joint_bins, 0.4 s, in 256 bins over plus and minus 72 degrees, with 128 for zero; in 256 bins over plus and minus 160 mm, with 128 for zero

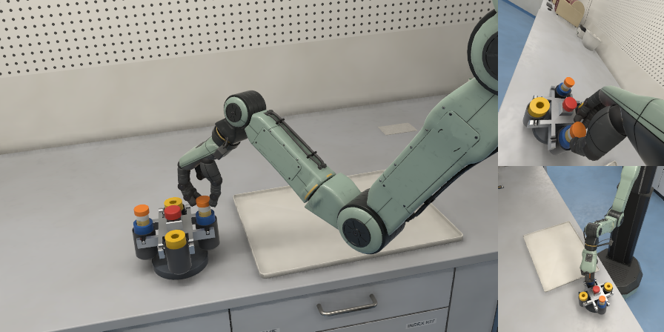R joints 4 25 98 10 -88 -14, 708 13 1073, -1 0 -100, 97 23 -1, 28, tips 19 30 149, 32 78 150, 8 78 150, -14 51 67. Torso joints 786. Base. Camera -63 707 1686, 59 -66 -46, -77 -63 -7

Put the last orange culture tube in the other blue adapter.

128 129 131 128 124 129 70 128 125 128 128 131 128 128 131 128 128 128 128 128 128 128 128
